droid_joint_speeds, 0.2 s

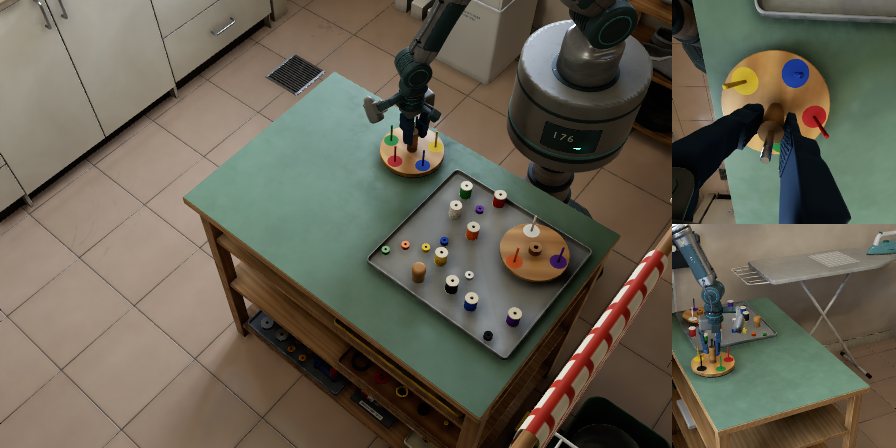R joints 59 39 115 1 26 72, 282 -414 895, 0 1 -100, 75 -66 -1, 26. Torso joints 247. Base. Camera 1568 -211 2331, -55 -18 -81, -26 96 -4

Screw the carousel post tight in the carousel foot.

[-0.01, -0.01, 0.03, -0.06, -0.05, 0.31, 0.82, 0.000, 0.000, 0.000, 0.00]
